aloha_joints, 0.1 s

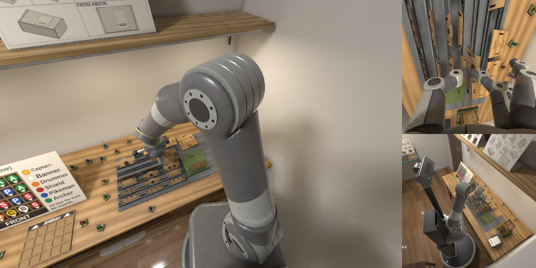R joints -34 21 11 120 -31 32 36, 454 339 969, 25 9 -96, 91 32 26, 0, tips 0 -13 175, 30 96 176, 0 9 178, -30 96 176. Torso joints 779. Base. Camera 17 150 1644, 64 -5 -77, -8 -100 0
[-0.599, 0.361, 0.194, 2.097, -0.542, 0.553, 0.631, 0.00, 0.000, -0.013, 0.175, 0.030, 0.096, 0.176, 0.000, 0.009, 0.178, -0.030, 0.096, 0.176, 0.779, 0.000, 0.000, 0.000]

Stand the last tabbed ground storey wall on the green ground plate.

[-0.420, 0.351, 0.244, 2.121, -0.450, 0.580, 0.400, 0.00, 0.000, 0.000, 0.170, 0.030, 0.095, 0.176, 0.000, -0.011, 0.168, -0.030, 0.096, 0.176, 0.779, 0.000, 0.000, 0.000]
